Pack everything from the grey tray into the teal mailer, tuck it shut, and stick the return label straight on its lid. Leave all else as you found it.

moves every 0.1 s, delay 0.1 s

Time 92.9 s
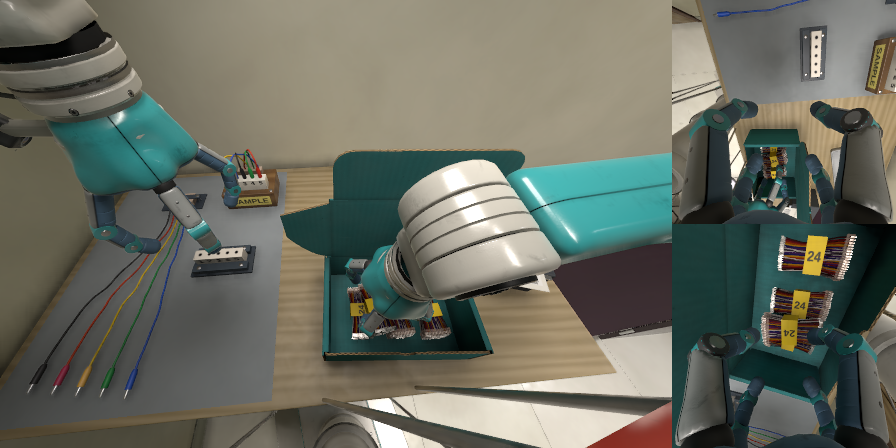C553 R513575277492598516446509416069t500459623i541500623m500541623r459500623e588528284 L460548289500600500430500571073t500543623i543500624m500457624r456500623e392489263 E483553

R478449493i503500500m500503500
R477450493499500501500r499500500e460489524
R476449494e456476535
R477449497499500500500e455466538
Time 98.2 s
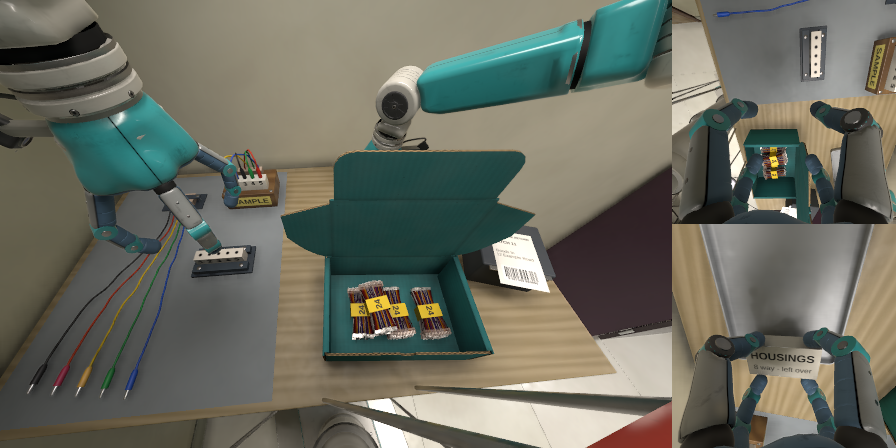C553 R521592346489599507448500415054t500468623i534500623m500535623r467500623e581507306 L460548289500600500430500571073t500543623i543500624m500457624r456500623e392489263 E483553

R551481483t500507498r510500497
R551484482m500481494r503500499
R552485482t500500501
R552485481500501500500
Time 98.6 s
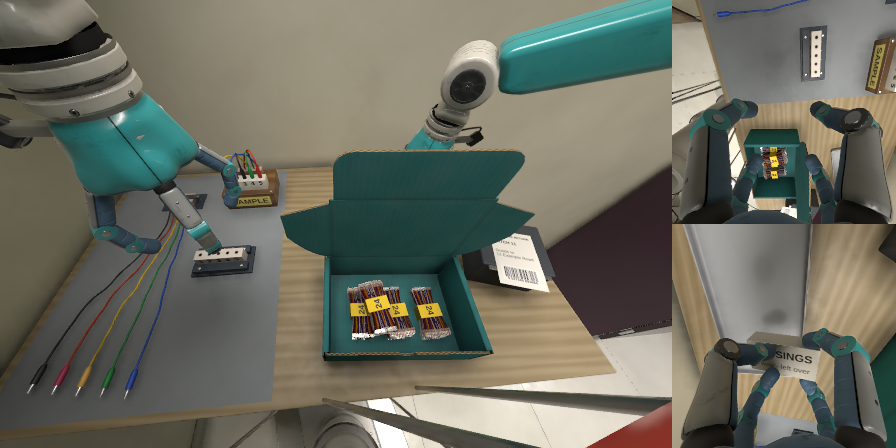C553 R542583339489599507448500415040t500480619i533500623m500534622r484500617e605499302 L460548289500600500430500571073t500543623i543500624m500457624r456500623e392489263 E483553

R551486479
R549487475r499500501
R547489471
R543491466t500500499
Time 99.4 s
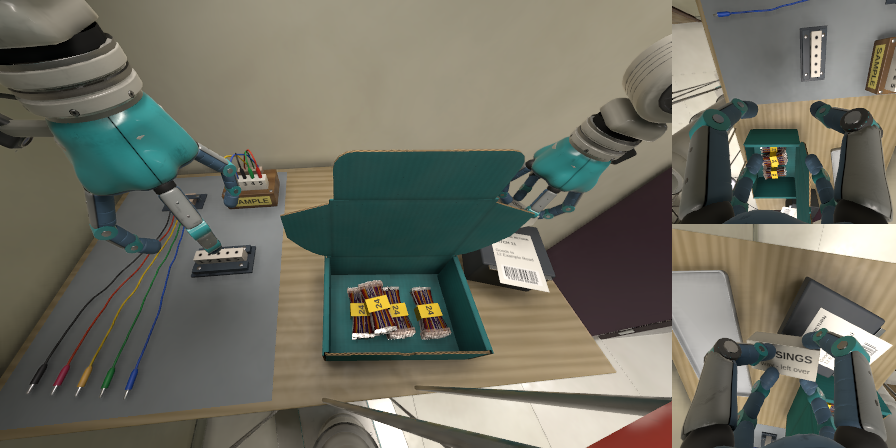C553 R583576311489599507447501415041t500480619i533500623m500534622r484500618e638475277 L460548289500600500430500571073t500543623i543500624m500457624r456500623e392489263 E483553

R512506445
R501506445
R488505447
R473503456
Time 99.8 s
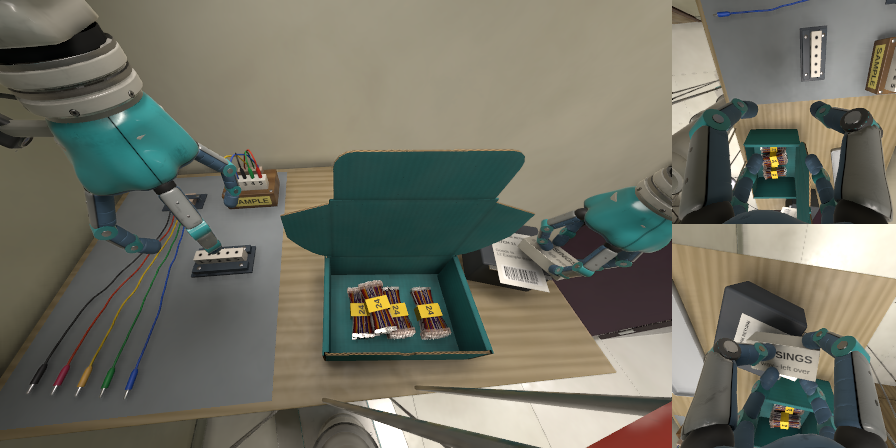C553 R586578290489599507447500415041t500480619i533500623m500534622r484500618e641474271 L460548289500600500430500571073t500543623i543500624m500457624r456500623e392489263 E483553

R459500468
R450498482
R445496492
R444494498500500500500
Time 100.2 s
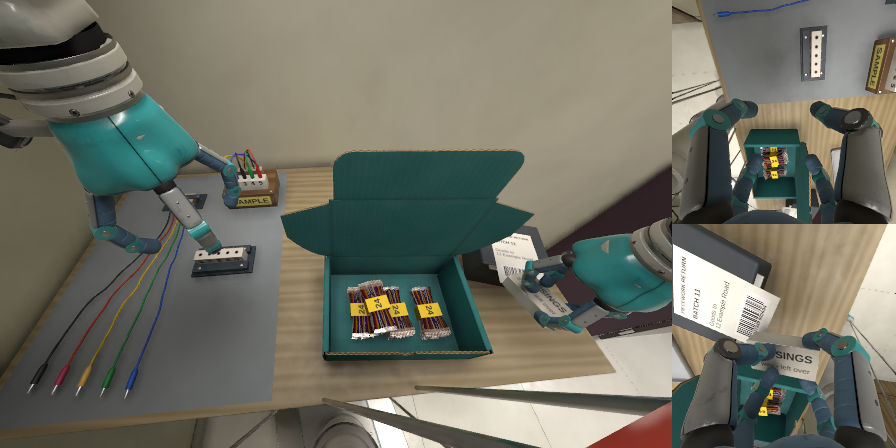C553 R567579276489599507446500416041t500480619i533500623m500534622r484500618e636495270 L460548289500600500430500571073t500543623i543500624m500457624r456500623e392489263 E483553

R444494501
R444496503
R445499503
R454513502
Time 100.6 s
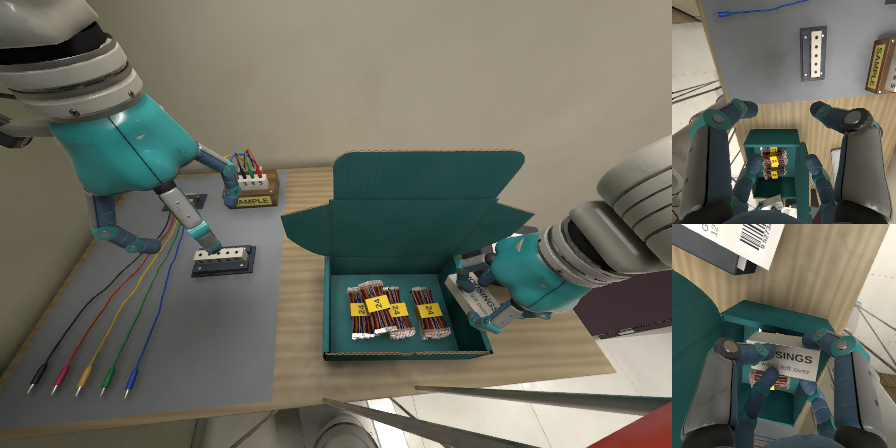C553 R543577277489599507446500416041t500480619i533500623m500534622r484500618e617514278 L460548289500600500430500571073t500543623i543500624m500457624r456500623e392489263 E483553

R469532501
R484541500
R495538499
R500526499t500497501i484500495m500484495r498500500
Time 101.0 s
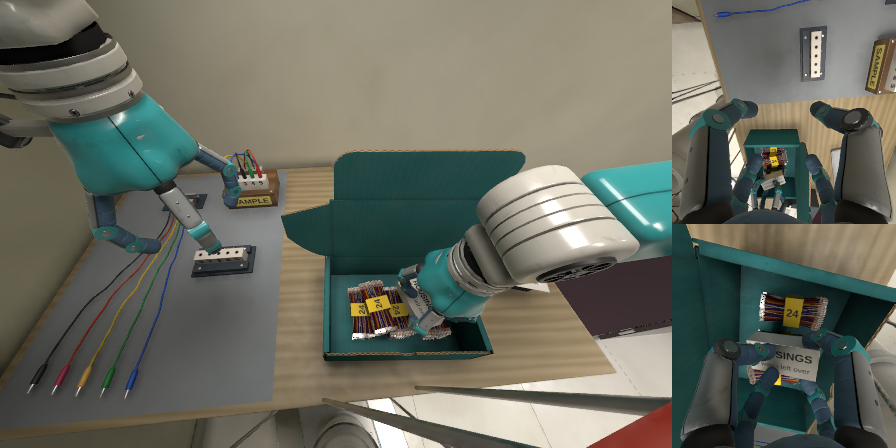C553 R531589277490599506446500416041t500480619i533500623m500534622r483500618e608522278 L460548289500600500430500571073t500543623i543500624m500457624r456500623e392489263 E483553

R501512499t500490503i493500498m500493498r489500503
R501505500t500482505i504500500m500503500r479500505
Rt500480505i507500500m500506500r476500506
Rt500477506i507500500m500506501r474500506
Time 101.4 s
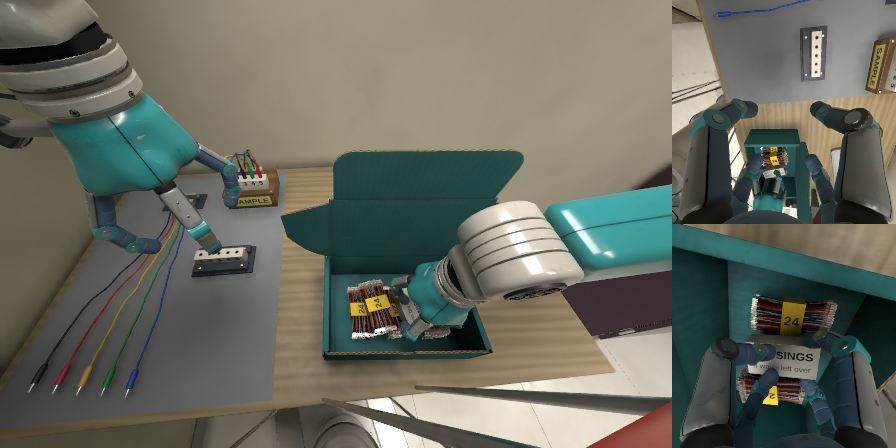C553 R531595277489599507446500416045t500478618i536500623m500536622r478500618e607524276 L460548289500600500430500571073t500543623i543500624m500457624r456500623e392489263 E483553

Rt500476506m500505501r477500504
Rt500478504i502500500m500502500r482500502
Rt500495500r498500500
Rt500505500i499500501m500499500r505500500
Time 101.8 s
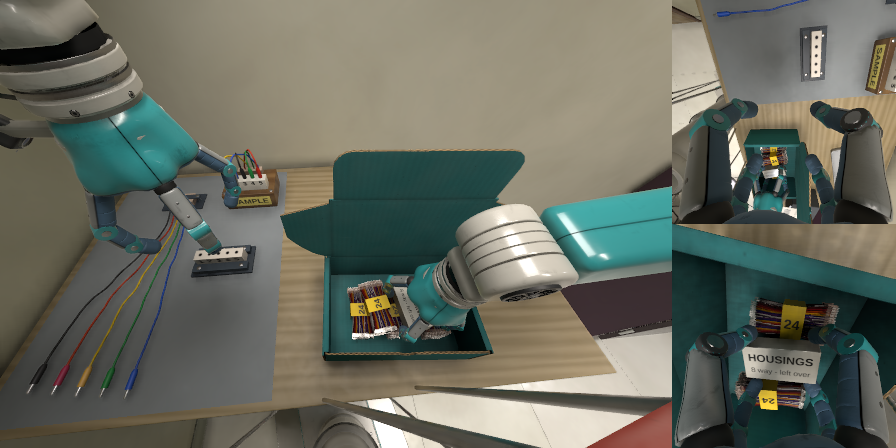C553 R531596277489599507446500416074t500454624i541500623m500541623r454500624e607524276 L460548289500600500430500571073t500543623i543500624m500457624r456500623e392489263 E483553

Rt500508499i499500500
hold
R500497500 L501499500t500497500i497500500m500503500r503500500
R500484499t500501500 L516500506500500496500t500489500i489500500m500511500r511500500
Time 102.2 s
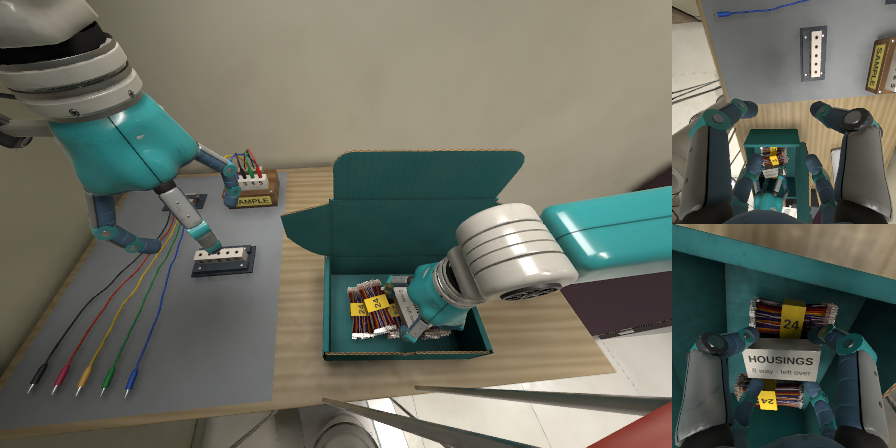C553 R531596277489599506446500416068t500459623i540500623m500540623r458500624e607524276 L460548289500600500430500571073t500543623i543500624m500457624r456500623e392489263 E483553

R501468499500501500500 L536501513500499490500t500488500i488500500m500512500r512500500
R512459500500502501500 L548502517500499487500t500488500i487500500m500513500r512500500
R526459501499503502500t500502500i498500500m500497500r503500499 L548502518500500486500t500494499r509500500
R540469500498503502500t500510500i489500500m500489500r511500499 L532501512500500490500t500492498i489500497m500511497r510500498
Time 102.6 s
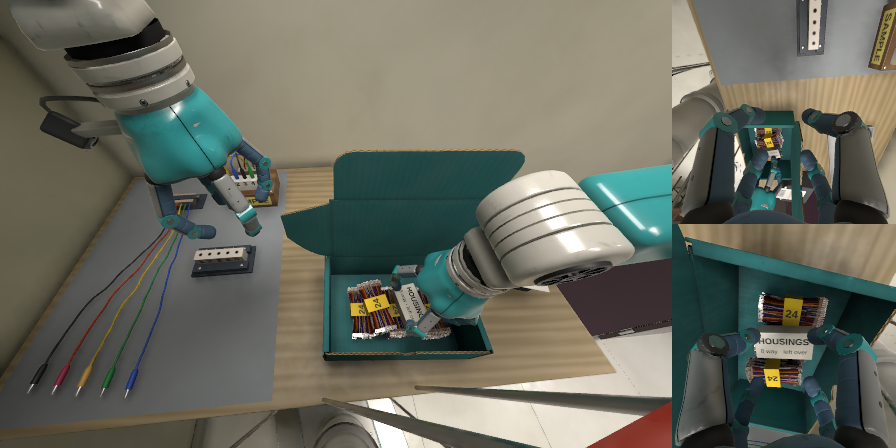C553 R533585277489599507445500416067t500460623i540500623m500540623r459500624e611520278 L473548294512599500430509571051t500532624i532500624m500468624r467500623e400492266 E483553

R550481500498504502500t500512500i488500500m500488500r512500500 L513500504t500498500i497500500m500503500r501500500
R554487500498504502500t500512500i488500500m500488500r512500500 Lt500497499i494500498m500506498r505500498
R555488501498504502500t500502499i497500499m500496499r503500499 Lt500487495i481500492m500519492r519500492
R554485505498504502500t500506498i491500497m500490497r509500497 Lt500499500i499500500m500501500r501500500
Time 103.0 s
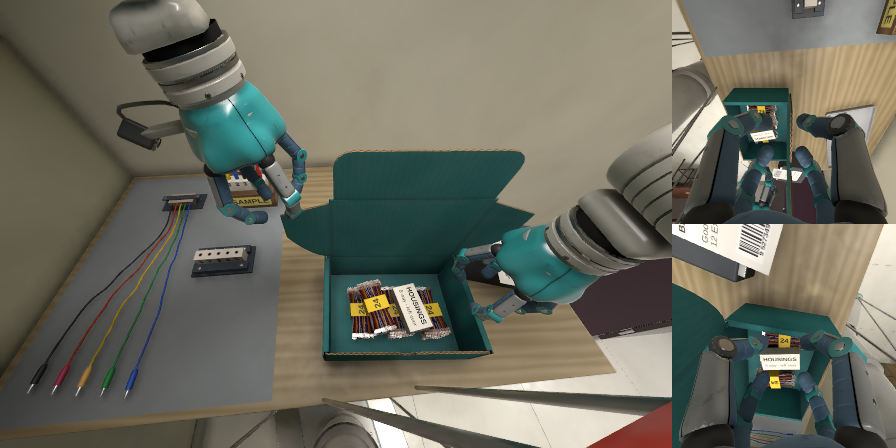C553 R556575278486599504440495420042t500472623i528500623m500528623r471500623e634495272 L481549297521598500431515571036t500525622i523500622m500477622r475500622e404495267 E483553

R552481509498504502500t500501500i499500500m500499500r502500500 Lt500493498i489500496m500511496r510500497
R544474515498504502500t500505499i493500499m500493498r507500499 Lt500506503i510500504m500490504r492500504
R533466523498504502500t500508497i488500496m500488495r512500496 Lt500504502r494500503
R514462529498504502500t500499501i501500501m500501501r499500501
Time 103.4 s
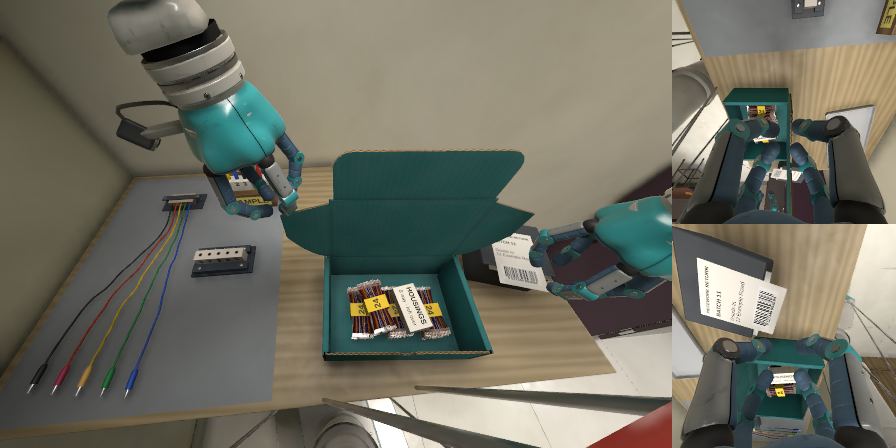C553 R575568281483599502436491424036t500475622i525500622m500524622r475500622e642472269 L481549297521598500431515571022t500520621i515500620m500485620r483500620e404495267 E483553

R495461532498504502500t500500501i500500501m500500501r501500501
R475467528498504502500t500496502i507500503m500507503r494500503
R461477521498503502500
R468487511499502502500t500499501i503500501
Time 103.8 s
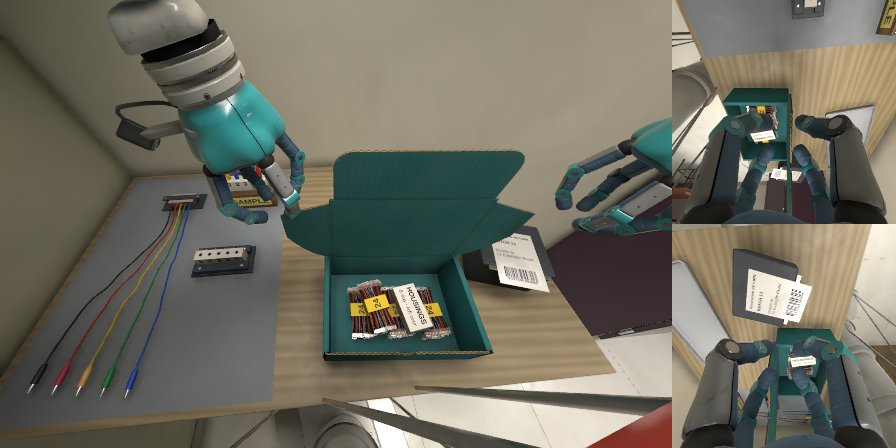C553 R574552294480598501432487428031t500476622i522500622m500521622r478500622e641459272 L481549297521598500431515571036t500525623i524500623m500476623r476500623e404495267 E483553

R487495504m500502501
L500498499
R501499498
hold
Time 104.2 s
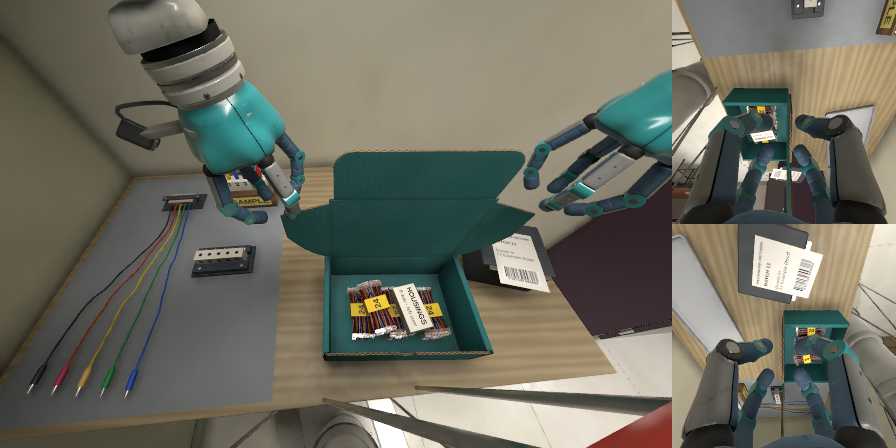C553 R565549297479598500431485429036t500475623i525500623m500525623r476500623e639465276 L481549297521598500431515571036t500525623i525500623m500476623r476500623e404495267 E483553

hold
hold
L500499500
hold
hold
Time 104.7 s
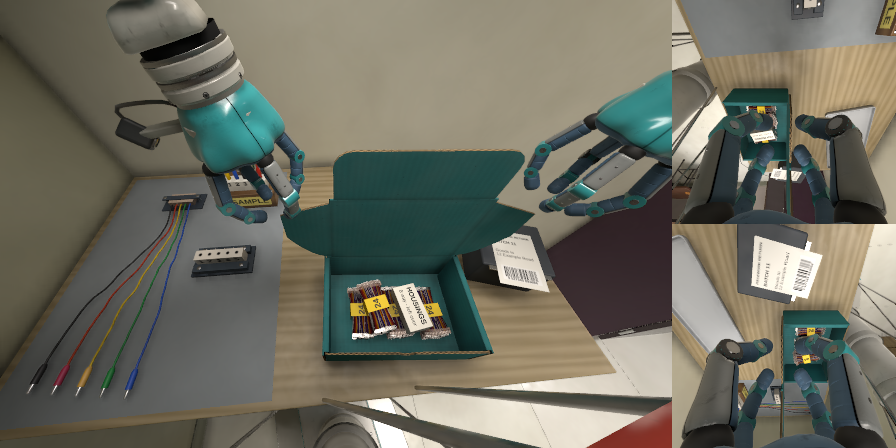C553 R566549297479598500431485429036t500475623i525500623m500525623r476500623e639465276 L481549297521598500431515571036t500525623i525500623m500476623r476500623e404495267 E483553

R500499500 L500499499
R499499501 L499499499
R498499501 L498499500 B499500498
R498499502 L498499501500499500500 B498500495
R498499503 L498499502 B497500492
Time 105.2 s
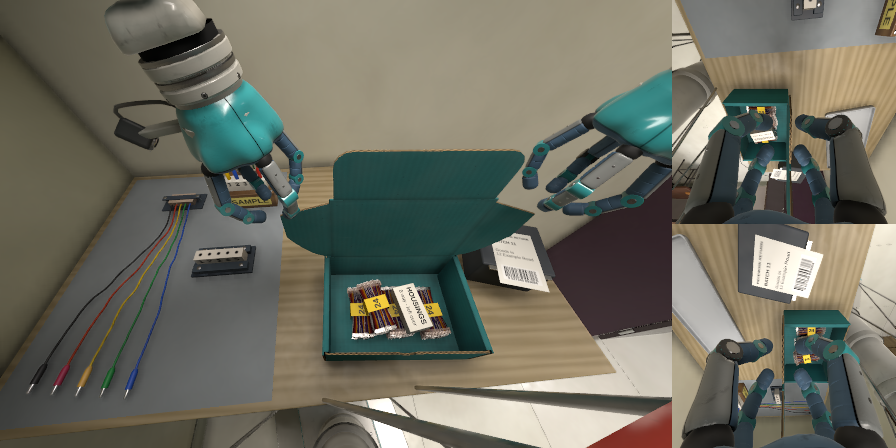C553 R565549298479598500431485429036t500475623i525500623m500525623r476500623e639465276 L481549297521598500431515571036t500525623i525500623m500475623r476500623e404495267 E483553

R498499504500499500500 L498499503 B496500490
R497498505 L497498503501499500500 B495500488
R495498507500499500500 L495498503 B494499486
R493499510500498500500 L493499504500498500500 B493499485
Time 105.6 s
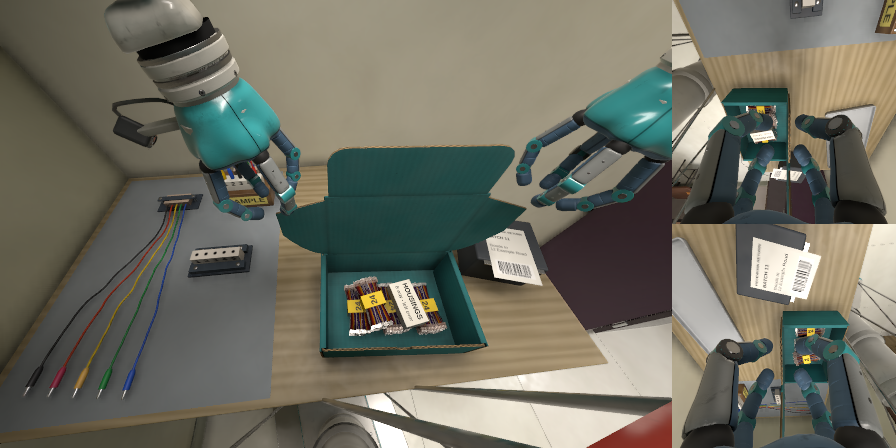C553 R564549300479598500432485428036t500475623i525500623m500525623r476500623e638468277 L479549299521598501430515569036t500525623i525500623m500475623r476500623e403494266 E483553

R492499512500498500500 L492499504500497500500 B492498483
R492499513500498500500 L492499505500497500500 B492498481
R491499513500497500500 L491499505500498500500 B491497479
R489499514500497500500 L490499506500498500500 B490497477
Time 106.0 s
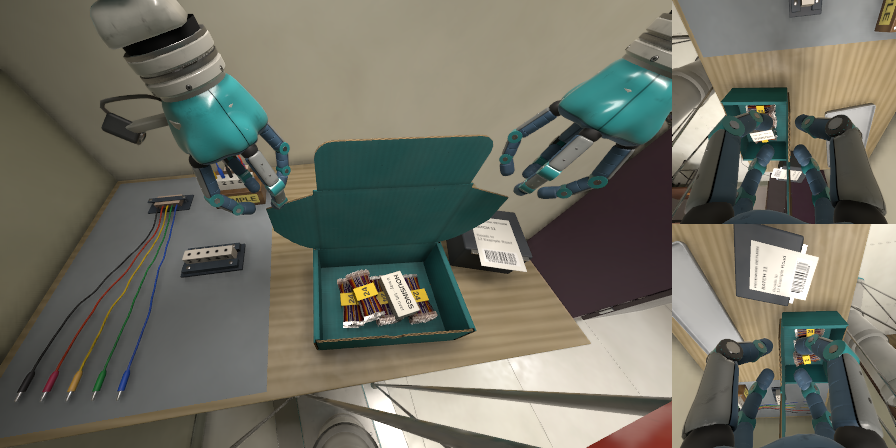C553 R560549306479598499434485426036t500475623i525500623m500525623r476500623e635472282 L476549302521598501427515567036t500525623i525500623m500475623r476500623e401494265 E483553

R488498515501497500500 L489499506500497500500 B490496474
R489498515501497500500 L490498506500497500500 B489496471
R488499516500497500500 L489499507500496500500 B488495469
R487499517500497500500 L488498506500496500500 B488494466
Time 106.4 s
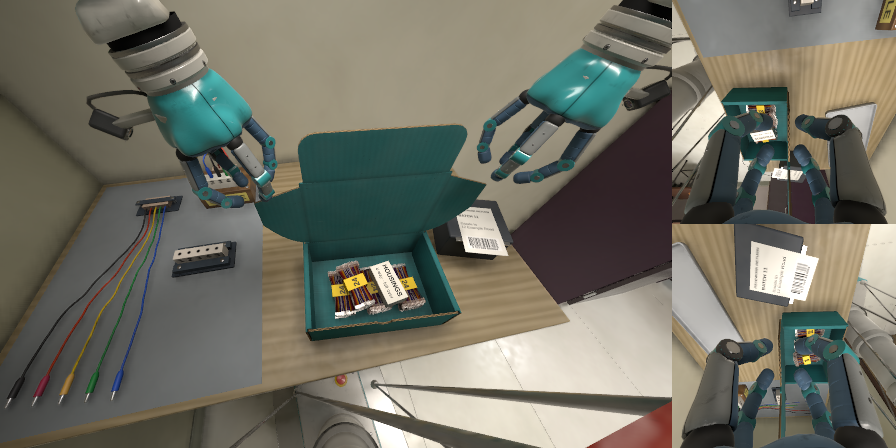C553 R556549312479598498437485423036t500475623i525500623m500525623r476500623e632475287 L472549304521598502425515564036t500525623i525500623m500475623r476500623e399493265 E483553

R486499517500496500500 L487498506500497500500 B488494465
R484499518500496500500 L486499506500497500500 B488493464
R483499518500496500500 L485499506500496501500 B487492463
R483498518500496500500 L485499505500495501500 B487492462
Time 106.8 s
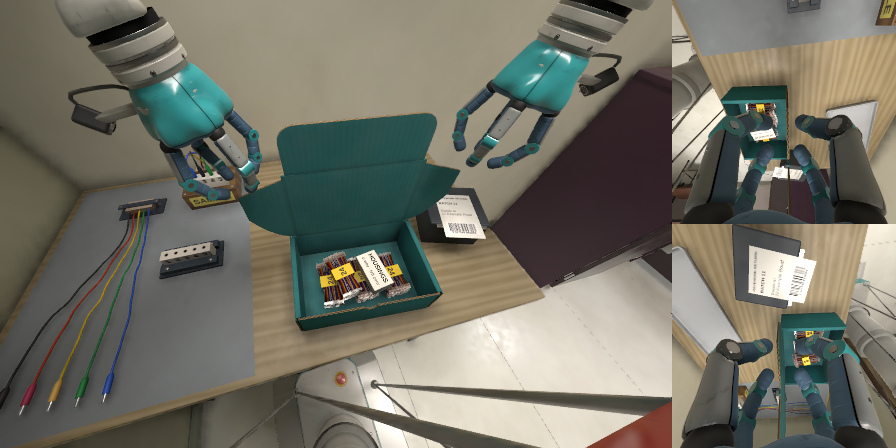C553 R549549320479598497442485420036t500475623i525500623m500525623r476500623e625480293 L466549308521598503421515560036t500525623i525500623m500475623r476500623e396493263 E483553

R482498517501496500500 L485498504500495500500 B487491459
R483498517501496500500 L486498504500496500500 B487490460
R481499518500495500500 L484499505500496500500 B487489459
R482499516500496500500 L484499504501495500500 B487489458
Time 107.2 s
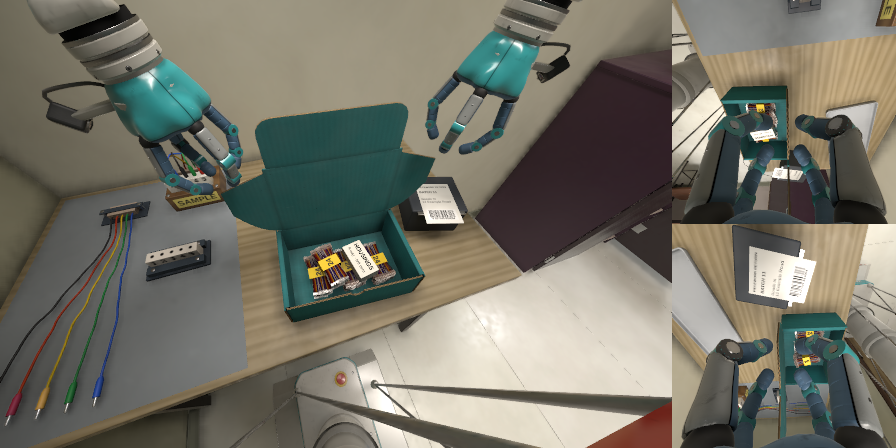C553 R541549329480598495448485416036t500475623i525500623m500525623r476500623e616485299 L458549310520598504417515554036t500525623i525500623m500475623r476500623e392492261 E483553

R482499515500496500500 L485499503501495500500 B488488458
R482498514500496500500 L485499502500496500500 B489487458
R481498514500496500500 L485499502500496500500 B489486460
R480498514501495500500 L485499501500496500500 B489485461
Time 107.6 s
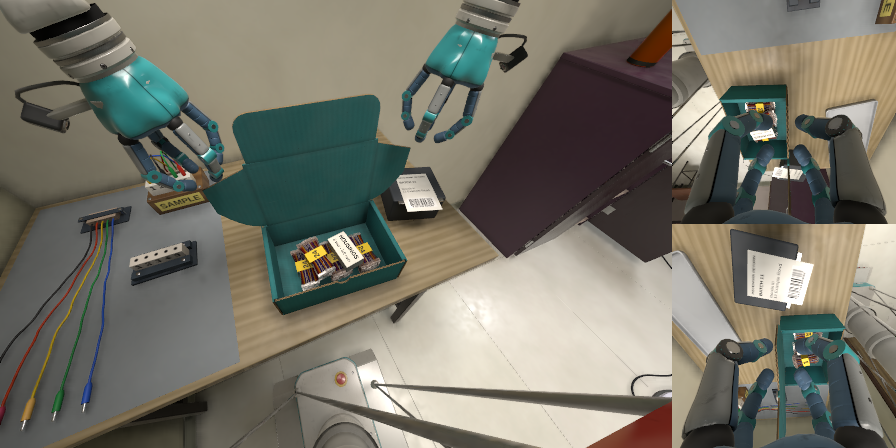C553 R533549336480598494453485413036t500475623i525500623m500525623r476500623e607487305 L451549312520598506414515548036t500525623i525500623m500475623r476500623e389492259 E483553

R481498512501496500500 L485498500500496500500 B490485460
R484499510501497500500 L487498500500496500500 B492484461
R484499510500496500500 L488499500500496500500 B493483464
R483499511500496500500 L487499499500496500500 B493482468
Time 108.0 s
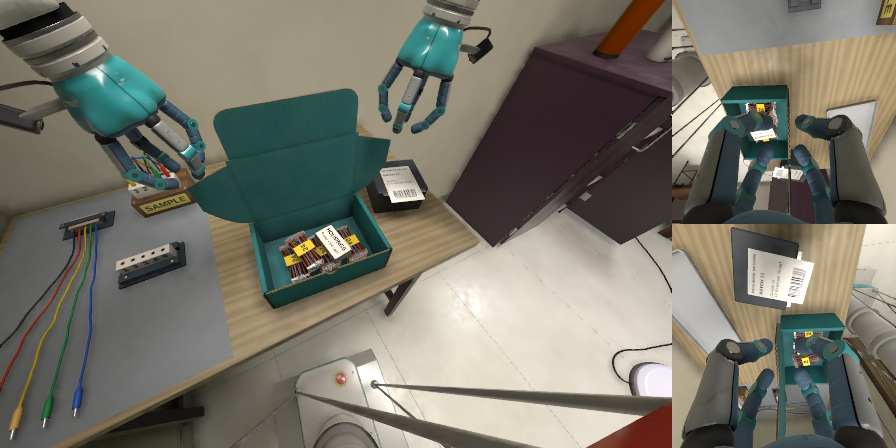C553 R525549341480598493458485410036t500475623i525500623m500525623r476500623e599488310 L446549313520598507411515543036t500525623i525500623m500475623r476500623e386491257 E483553

R482498509500496500500 L487499497500497500500 B494482469
R486498505500497500500 L489498496500497500500 B496481469
R488498505500498501500 L492498497500497500500 B497481474
R487499506500497501500 L491499498500497500500 B498480478
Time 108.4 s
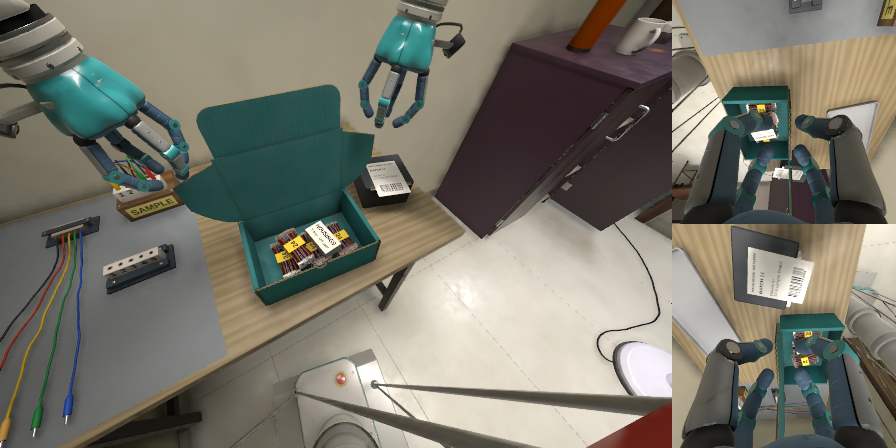C553 R518549345481598492463485408036t500475623i525500623m500525623r476500623e591489313 L441549313519598508409515539036t500525623i525500623m500475623r476500623e383491254 E483553

R487498504501497500500 L491499496500497500500 B499480480
R490498501501498500500 L493498495 B501479484
R491499501500498500500 L494498495500498501500
R492499501500498500500 L495499496500498500500
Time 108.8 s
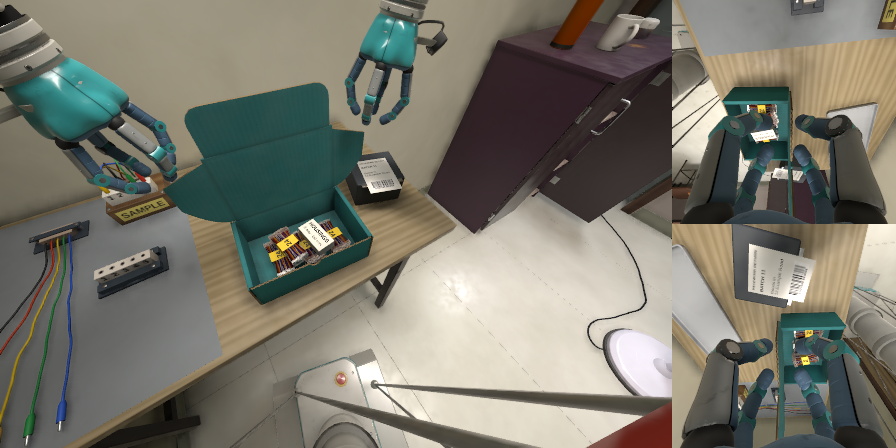C553 R513549347481598491467485407036t500475623i525500623m500525623r476500623e585489314 L436549311519598509407515535036t500525623i525500623m500475623r476500623e380490251 E483553

R491499500500498500500 L494500495500498500500
R492498499500498500500 L494499494500498500500
R495498499 L496498495
R498499500 L499498497500499500500
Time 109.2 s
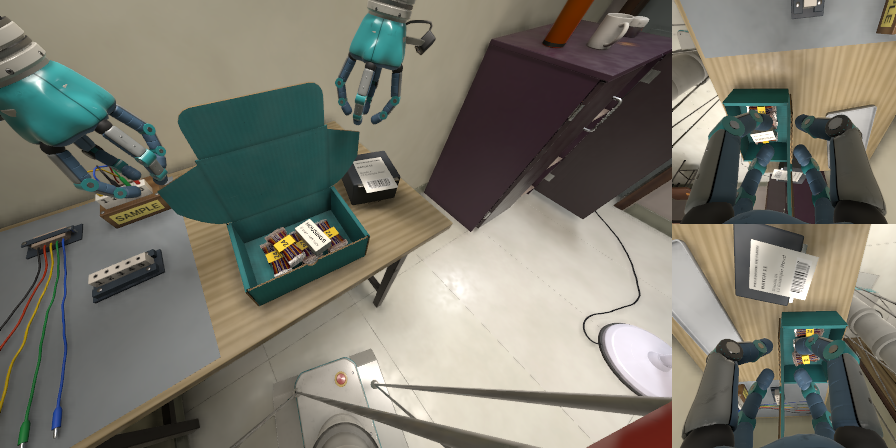C553 R509549348481598490470485406036t500475623i525500623m500525623r476500623e582489315 L434549310519598509406515532036t500525623i525500623m500475623r476500623e378490249 E483553

R499499500 L500499499
hold
hold
hold
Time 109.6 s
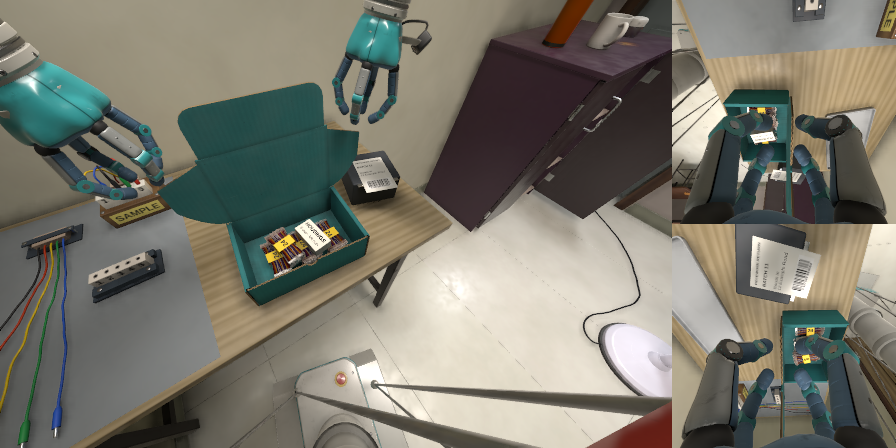C553 R508549348481598490470485406036t500475623i525500623m500525623r476500623e581489315 L434549309519598509406515531036t500525623i525500623m500475623r476500623e377490248 E483553

R500499499500499500500
R499503499500500500500t500501500i499500500m500499500r501500500 L501502501t500497500i497500500m500503500r502500500 B500500500
R494518498500500500500t500504498i495500498m500494498r506500498 L506516508t500497499i495500499m500505499r505500499
R493532495t500504500i496500500m500496500r504500500 L512528510t500496500i497500500m500503500r504500500
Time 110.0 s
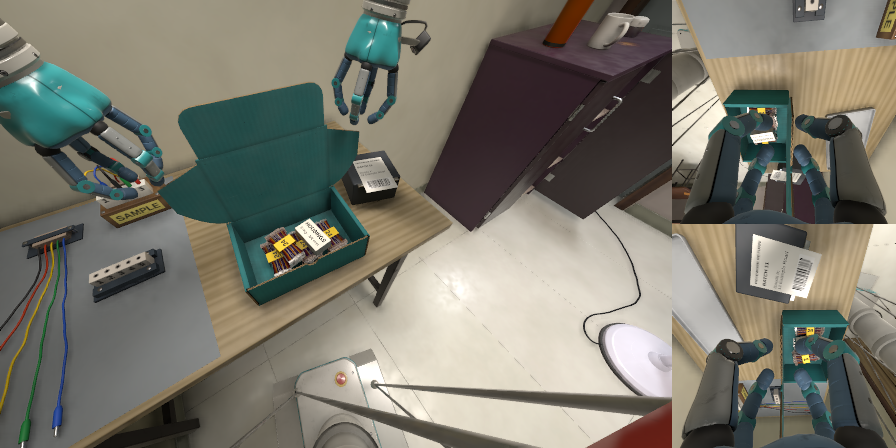C553 R508550348481598490471485406036t500476623i525500623m500525623r476500623e580489314 L433550309518598509406515531035t500524623i524500623m500476623r476500623e378490248 E483553

R489531497501499500500t500511500i489500500m500489500r511500500 L507529508t500490500i490500500m500510500r511500500
R491522500500501499500t500510501i490500501m500490501r505500501 L501527502499497500500t500489501i490500501m500510501
R496511497500508499500t500503500i498500500m500498500r502500500 L500523494499490501500t500496500i494500500m500506500r492500510
R502502492500516500500t500504498i493500497m500492497r508500497 L504516490499484501500t500499498i493500496m500506496r482500514
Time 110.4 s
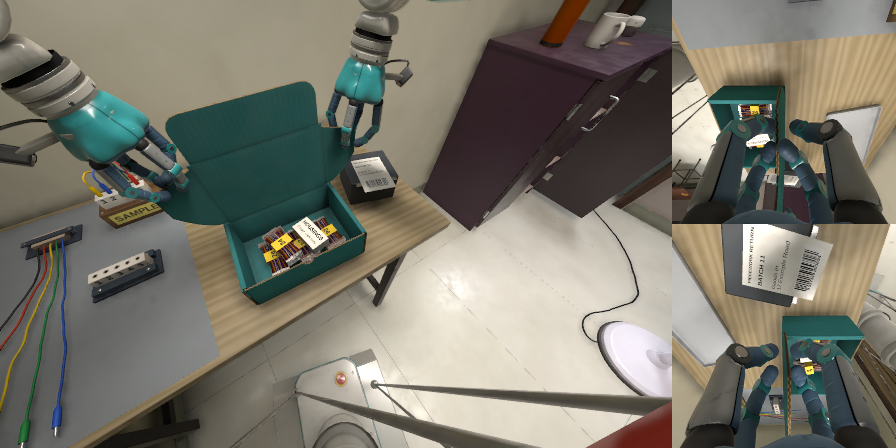C553 R504562347482598490470485406018t500485623i516500623m500516624r484500623e574495313 L437558314519598511406515530020t500515623i520500625m500481624r502500608e382495251 E483553

R506499493500520500500t500508496i487500494m500487493r515500494 L506515491499481501500t500497496i486500492m500513492r485500513
R505499494500520500500t500511495i485500492m500484492r517500492 L506513495499480501500t500494495i483500490m500518490r487500512
R502499494500520500500t500507497i491500496m500489495r509500496 L505511496500480501500t500495497i484500492
R501498494500520501500t500507496m500488494r506500497 L506510495500479501500i486500493m500517492r486500515
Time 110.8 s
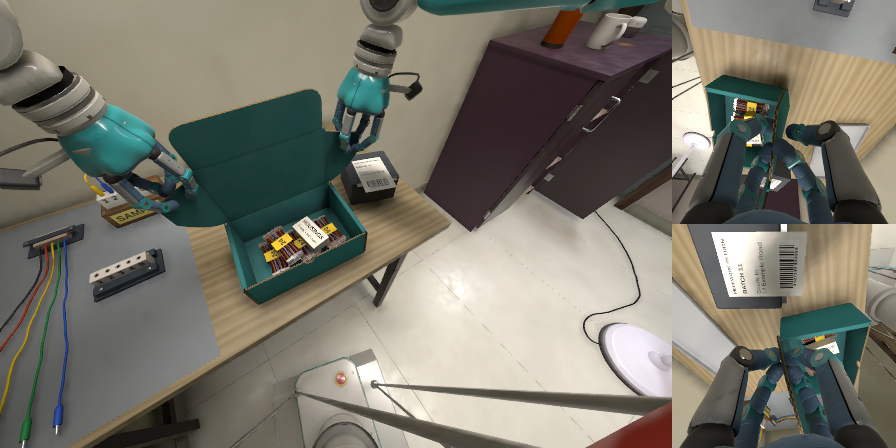C553 R506563343480598496443486419009t500489622i508500620m500511622r493500620e580498312 L439559311516598514401516502016t500510619i517500622m500480623r505500604e383499250 E483553

R500498492499520501500t500508495i493500496r507500496 L507509494500479500500
R499497492499520500500 L507508496501479501500
R497497492500519500500 L507507497501480501500
R496498492500518501500 L508505497501481501500
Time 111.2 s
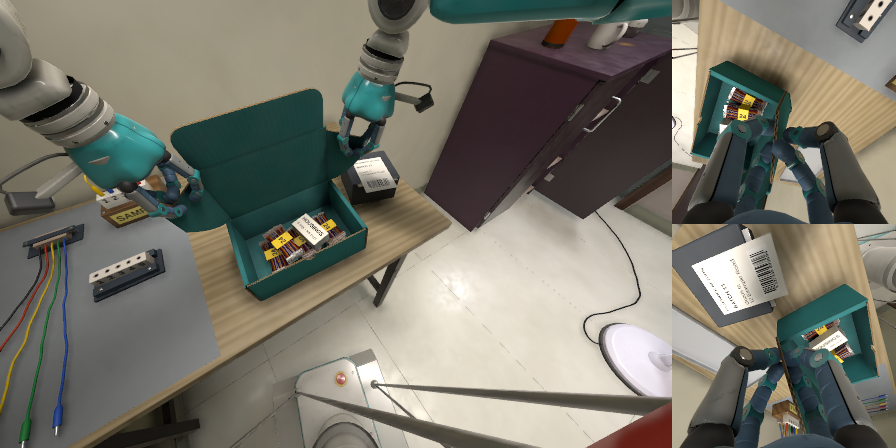C553 R507563341480598501424485436009t500489622i508500620m500511622r493500620e583500311 L441560309512598517404516476013t500508618i517500622m500482623r505500604e384502249 E483553

R496498491499518501500 L509504497500481501500
R496498490499518500500 L509504497500481501500
R495498491500518500500t500506497i491500495r509500495 L509504498501481501500
R494497491500518501500 L510503499501481501500
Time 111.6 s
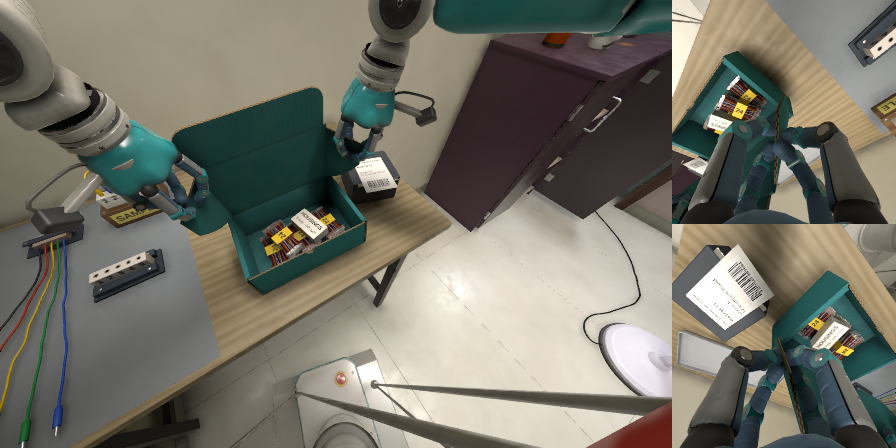C553 R506563338481598507410485459007t500490621i508500620m500510622r492500620e584502309 L444561307507598520414516451011t500508618i516500622m500484622r504500606e387505248 E483553

R493497491500517501500 L510503499500481500500m500512494
R493497492500517501500e495503499 L510504500500482500500r489500512
R493496493500518501500 L510504500500482501500
R492496493500518500500 L510504501499482501500
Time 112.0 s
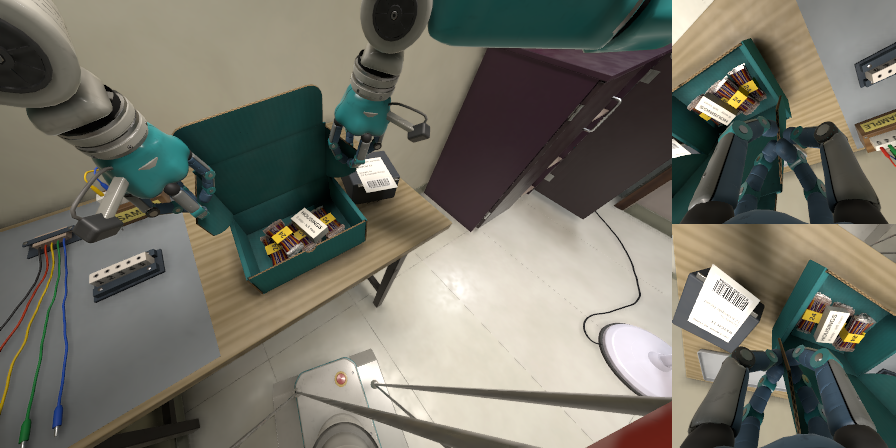C553 R505564334483598512402485485006t500490621i508500621m500510622r492500620e583505308 L447561307501598522431517430009t500508619i515500622m500486621r501500608e391509249 E483553

R492497493499517500500 L510504502499482501500t500503502i494500497m500504498r487500511
R492497493500517501500 L510505502500482501500t500499500i489500494m500509495r492500509
R493497492502518502500 L510506501502482501500t500501500i492500496m500506497r491500509
R493499491503518503500 L510507500503482501500t500498498i491500495m500507496r495500506
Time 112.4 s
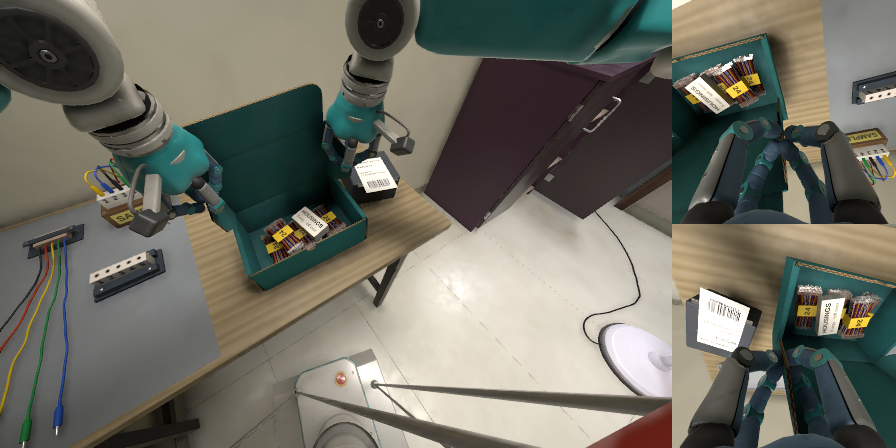C553 R502563332487598516402485512005t500491621i508500621m500510622r492500621e580507307 L451560307495598521452516414008t500510620i513500621m500489620r497500612e397512251 E483553

R493500490504517503500t500504498i490500493 L510507499504482502500t500497499i491500496m500507497r497500506e515509502
R495502489504515505500 L509507498506483502500t500500501i500500501m500502500r492500508e512509500
R499505487505510509500i490500494m500491495r511500494 L508509493510489499500t500501501i501500501m500500501r491500508
R503508485505504513500 L508512488514495496500m500501500
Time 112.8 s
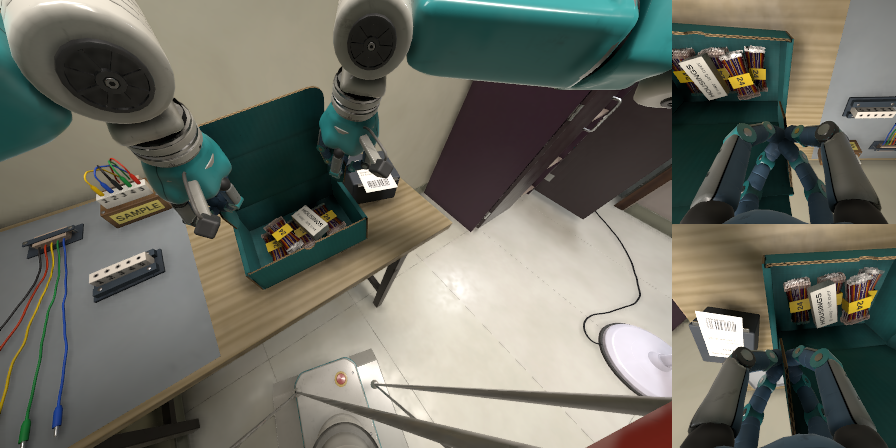C553 R500564328486595526410477537005t500491621i508500620m500509621r492500621e581514301 L456562306487595527477523406007t500511620i508500619m500490620r498500613e403517250 E483553

R507510484505498514500 L507514486515500496500
R507511485506495514500t500503499i492500495m500493496r508500495 L506514486515503496500t500498500i499500500m500503499r493500506
R507512486506495514500i490500494m500491495r510500494 L505515487515505497500t500497499i498500499m500504498r495500504
R506514487506494514500t500504498i489500493m500490494 L505516488516505497500
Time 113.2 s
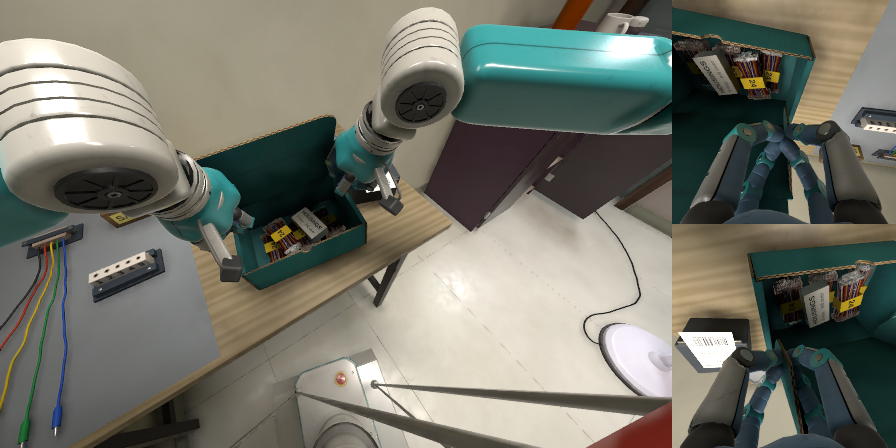C553 R502568323469589533416458533006t500491621i509500621m500510622r491500621e591518295 L458567302491589544478541412009t500512621i509500620m500490621r496500616e400522242 E483553

R507515489506493513500t500502499i492500495m500492495r509500495 L504515488515506497500t500498499i498500499r500500501
R508518489506492512500t500503498i491500494m500490494 L504514488514508498500t500497499i497500499m500504498r502500499
R509521489506491511500i489500493m500489493r510500494 L503515490514509499500t500504502i506500503m500495502r494500503
R510525490506490509500t500502499m500487493r511500494 L502516491513510500500t500501501i501500501m500501500r499500501
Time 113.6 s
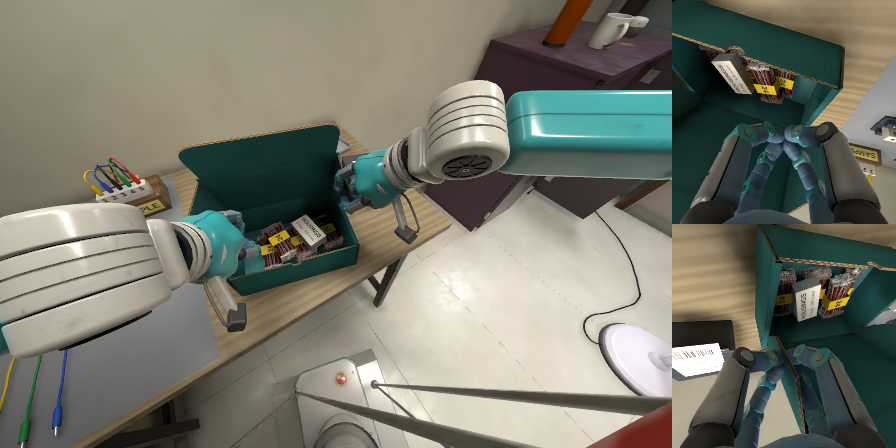C553 R504573319448577538424439520007t500492620i510500621m500511622r492500620e602521285 L461574297499578563472560425005t500509620i508500619m500491620r492500619e396526231 E483553

R511527492507488507500t500504498i489500494r509500495 L501516491511511502500t500501503i503500504m500498503r497500504
R509524494508488505500t500503499i495500497m500490495r507500497 L499515493509511503500t500500501i500500501m500500501r499500501
R507517496504492501500t500501499i503500502m500497499r503500499 L500509496506507502500t500496498i494500497m500506497r506500497
R504510499501496499500t500499500i506500503m500503501r501500499 Lt500499500i499500500m500501500r501500500
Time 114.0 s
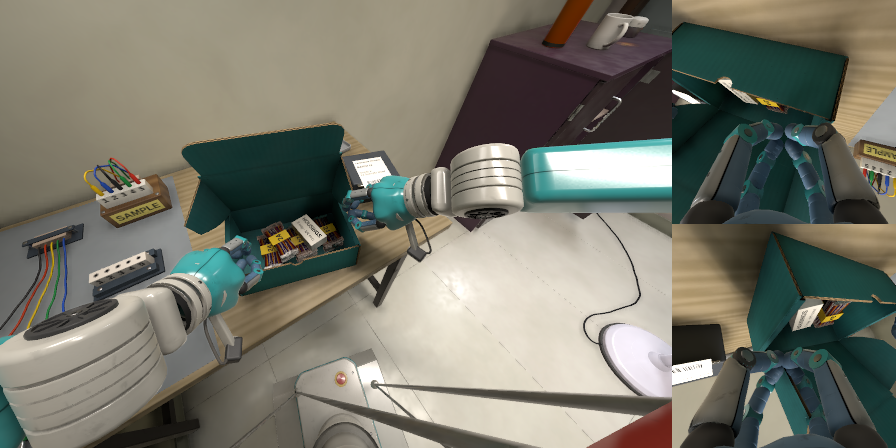C553 R507582316434565537430429499003t500492620i506500619m500509621r492500620e608522278 L461582294510565575459571443008t500511623i510500622m500490622r489500622e393528223 E483553

R501500502t500489502i513500503m500512502r489500502 L500499500t500496499i495500498m500505498r506500498
Rt500488502i512500502r488500502 Lt500501501i502500501m500498501r498500501
Rt500490502i510500502m500509501 Lt500497499i495500498m500505498r505500498
Rt500495501r494500501 Lt500502501i502500502m500498502r498500502
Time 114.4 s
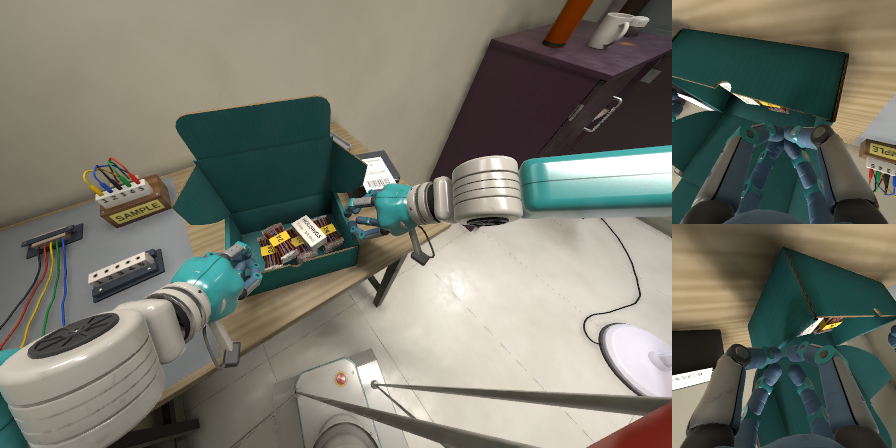C553 R507583316433565536429429497020t500484622i516500622m500517622r485500622e609521279 L461582293510564576458572444004t500509622i508500621m500492621r492500621e393528222 E483553

R502497498500499498500t500494501i506500501m500506501r493500501 L499497500499501501500t500508501i508500502m500492502r492500502
R512488492501496492500t500494501i506500500m500505500r494500501 L494488499496505504500t500516501i517500502m500483502r483500502
R521478488502494486500 L489479497493510508500t500514501
R523471494502493484500t500498500 L486474497492512510500t500509500i511500500m500489500r489500500
